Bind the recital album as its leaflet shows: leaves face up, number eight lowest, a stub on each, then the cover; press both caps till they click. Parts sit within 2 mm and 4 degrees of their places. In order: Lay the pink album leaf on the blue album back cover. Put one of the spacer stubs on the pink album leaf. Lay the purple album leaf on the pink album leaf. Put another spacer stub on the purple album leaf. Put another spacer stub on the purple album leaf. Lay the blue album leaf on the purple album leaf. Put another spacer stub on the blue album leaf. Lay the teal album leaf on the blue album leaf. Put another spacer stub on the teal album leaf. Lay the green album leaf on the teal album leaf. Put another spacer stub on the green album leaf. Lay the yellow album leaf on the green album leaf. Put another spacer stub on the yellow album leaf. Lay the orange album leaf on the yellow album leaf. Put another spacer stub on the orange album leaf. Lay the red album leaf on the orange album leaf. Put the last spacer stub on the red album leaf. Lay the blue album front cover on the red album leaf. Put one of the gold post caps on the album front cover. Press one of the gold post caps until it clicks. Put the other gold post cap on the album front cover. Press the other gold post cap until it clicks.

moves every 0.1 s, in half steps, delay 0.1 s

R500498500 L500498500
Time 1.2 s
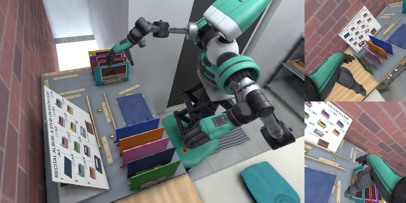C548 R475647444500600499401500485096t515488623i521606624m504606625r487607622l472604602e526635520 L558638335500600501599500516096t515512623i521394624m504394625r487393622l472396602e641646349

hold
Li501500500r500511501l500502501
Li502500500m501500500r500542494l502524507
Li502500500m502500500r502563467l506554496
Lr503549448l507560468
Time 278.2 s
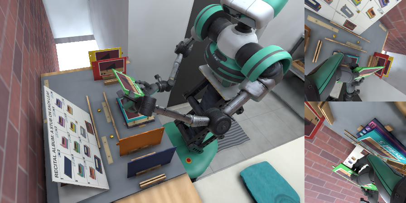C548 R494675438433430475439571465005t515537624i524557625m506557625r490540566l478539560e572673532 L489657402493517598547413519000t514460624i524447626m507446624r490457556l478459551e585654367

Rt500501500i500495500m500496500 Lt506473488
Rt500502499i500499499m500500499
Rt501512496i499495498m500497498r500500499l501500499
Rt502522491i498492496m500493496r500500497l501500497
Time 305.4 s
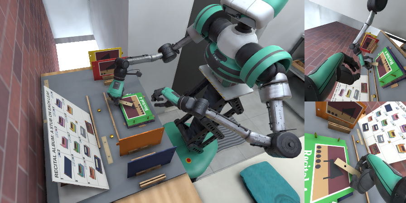C548 R474700425502600507476508403009t518530606i518563608m507545562r490543556l478542551e540660498 L521661394432573505537540416010t515466624i524441626m506441625r490459566l479461560e636642336

R540494467499474499500 L515512519429506524500
R540492467499474499500e494494497 L514512517427504522500
R539490468499474499500e492490500 L515512516425504520500
R539490468497476500500e497496491 L514510514425502520500
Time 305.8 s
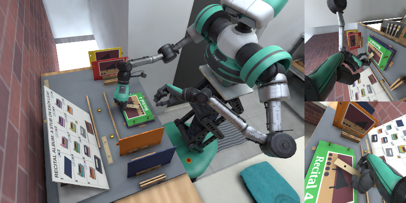C548 R484699417501600507498507400009t517530606i518563608m507545562r490543556l478542551e539659496 L524664398419550470528489405010t515466624i524441626m506441625r490459566l479461560e633646338

R539490466497476500500e499496487 L514508514426502518500
R539490466497476500500e495492491 L514510514425500517500
R538488467497478500500e492492491 L514510514423500515500
R538488467497478500500 L515510516425500514500
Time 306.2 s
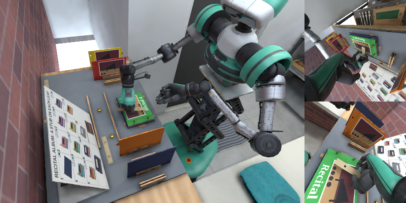C548 R491698410500600505514506401009t517530606i518563608m507545562r490543556l478542551e538658494 L526665400414521453531448421010t515466624i524441626m506441625r490459566l479461560e629653342

R539488468496478498500 L517512515423498512500
R536488468496480498500 L517512515423496512500
R533490471496484498500 L519510515423496512500
R527494474496486498500 L521510516425494511500
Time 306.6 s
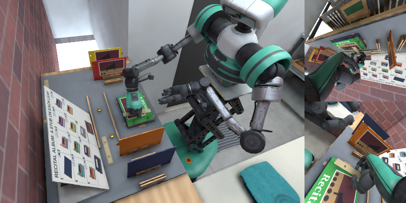C548 R499696403499600503529503404009t517530606i518563608m507545562r490543556l478542551e538657490 L530666403415483451538416462010t515466624i524441626m506441625r490459566l479461560e624661350

R523498478497488497500 L522510517425494511500
R516502485499492499500 L522508517435494510500
R509508492 L519504515452496507500
R506506497500498500500 L513502510469496505500
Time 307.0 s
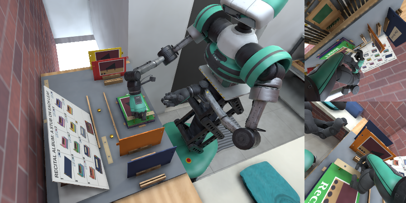C548 R504696399500600501536501407009t517530606i518563608m507545562r490543556l478542551e539657487 L535668407419454464545411509010t515466624i524441626m506441625r490459566l479461560e621665355

R503502500
hold
L499498499500500500500
hold
hold
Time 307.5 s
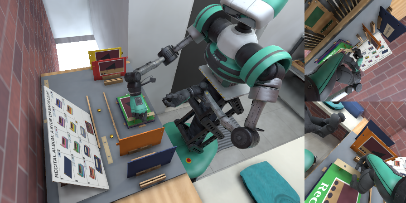C548 R504697399500600501537501407009t517530606i518563608m507545562r490543556l478542551e539657487 L536668408420450468547414519010t515466624i524441626m506441625r490459566l479461560e620666357

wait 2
R501506501
R503516503
R503518503
R500514503500498500500
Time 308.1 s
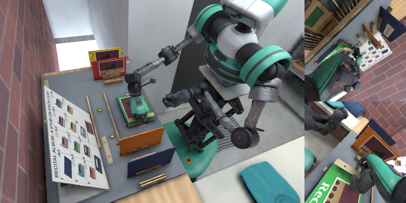C548 R504699399500600501537501407009t517530606i518563608m507545562r490543556l478542551e540658487 L536668408420450468547413519010t515466624i524441626m506441625r490459566l479461560e620666357

R500512500
R500510500
hold
hold
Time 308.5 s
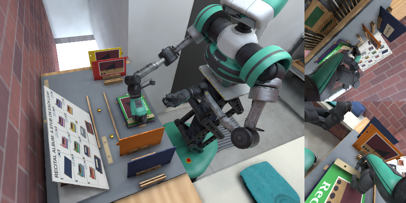C548 R504702399500600501538501407009t517530606i518563608m507545562r490543556l478542551e540658487 L536668408420450468547413519010t515466624i524441626m506441625r490459566l479461560e620666357

hold
Rt500507497i502491496
hold
hold
R501500501500502500500
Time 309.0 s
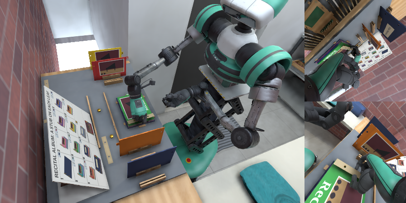C548 R504702399500600501538501407009t517530607i518563608m507545562r490543556l478542551e540658487 L536668408420450468547413519010t515466624i524441626m506441625r490459566l479461560e620666357

R503504500
R503506500
R500508500
R500512500
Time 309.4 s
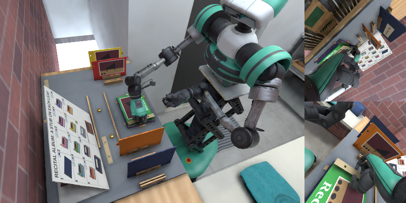C548 R505704399500600501537501407009t517530607i518563608m507545562r490543556l478542551e541659487 L536668408420450468547413519010t515466624i524441626m506441625r490459566l479461560e620666357

R500516500
hold
R501502501
hold
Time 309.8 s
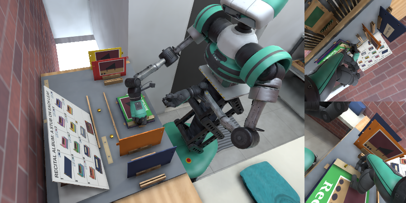C548 R505706399500600501537501407009t517530607i518562608m507545562r490543556l478542551e541659487 L536668408420450468547413519010t515466624i524441626m506441625r490459566l479461560e620666357

hold
Rt500506497i501493497
Rt500502499i500497499
Rt500499500i500501500
hold
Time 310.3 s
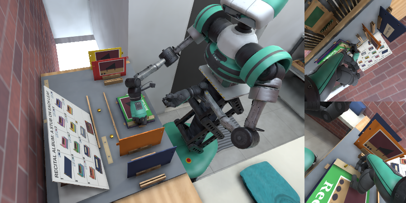C548 R505707399500600501537501407009t517530607i518563608m507545562r490543556l478542551e541660487 L536668408420450468547413518010t515466624i524441626m506441625r490459566l479461560e620666357

Rt500497500i500502500
Rt499495500i499506500m500499503r500498502l500499502
Rt500495500m500498507r500499504l500499503
Rm500499509r500497504l501497504
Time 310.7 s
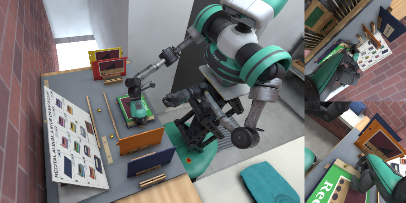C548 R505707399500600501537501407013t517527607i518566608m507545563r490543556l478541551e541660487 L536668408420450468547413519010t515466624i524441626m506441625r490459566l479461560e620666357

Rr500499505l501499505
Rm500500505r500500504
R500494500r500500504l500500503
R500474500r500499503
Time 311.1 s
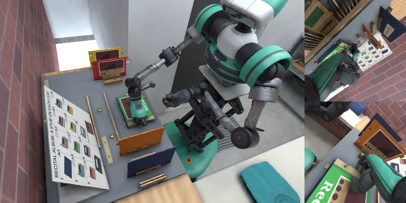C548 R505707399500600501537501407017t517524607i517569608m507543572r490541562l479539557e541660487 L536668408420450468547413519010t515466624i524441626m506441625r490459566l479461560e620666357

R500448500r500500502l500500502
R500424500
R501412499r500500501
R500418497
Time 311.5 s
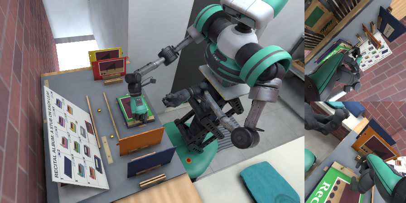C548 R505697399500600501537501407017t517524607i517569608m507543574r490541565l478539559e539658488 L536668408420450468547414519010t515466624i524441626m506441625r490459566l479461560e620666357

R500436500
R500460500
hold
hold
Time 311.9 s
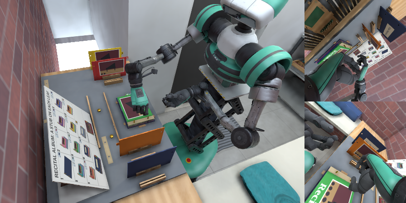C548 R505683399500600501537501407017t517524607i517569608m507543574r490540566l478539560e537654487 L536668408420450468547414519010t515466624i524441626m506441625r490459566l479461560e620666357

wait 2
Ri499501501
Rt500496507i499508509m499501510
Rt500484516i501521517m498512533
Rt500473516i505530514m499541547
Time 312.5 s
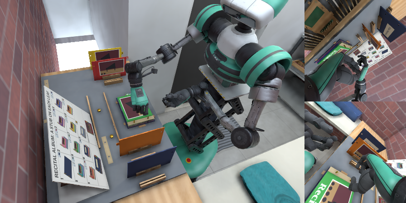C548 R505683399500600501537501407020t517523609i516572612m506543577r490540566l478539560e537654487 L536668408420450468547413519010t515466624i524441626m506441625r490459566l479461560e620666357

Rt500471508i506523506m500554537
Rt499482501i505510500m502546516
Rt498492499i503504499m501526502
Rt498497499m501511499
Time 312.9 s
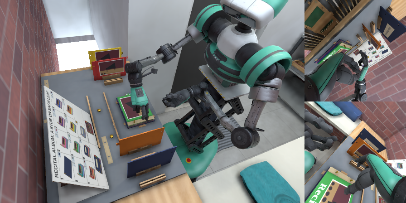C548 R505683399500600501537501407093t517491624i522602625m506595626r490540566l478539560e537654487 L536668408420450468547413518010t515466624i524441626m506441625r490459566l479461560e620666357

hold
R497494508500506497500t499506501i500494501m500495500 Lt500505500i500496500m500495500
R490486524502518490500t500511501i500488501m500489500e491496531 L497498503t500508500i500492500m500492500
R481476543500532483500t500513501i500488500m500488500e486498552 L494500506m500493500
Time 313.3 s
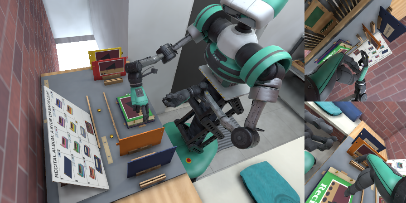C548 R504683400501600501535501406096t515490624i524603625m506604625r490540566l478539560e537654487 L536668408420450468547413518012t515467624i524440626m506440625r490459566l479461560e620666357

R470466564501548477500t500512500i500490500m500489500 L493502507
R469464577499558476500t500511500i500489500m500488500 L493502510
R470462579499560479500t500511500i500489500m500488500 L491502511
R471464580500562480500t500511500i500490500m500488500 L490504510
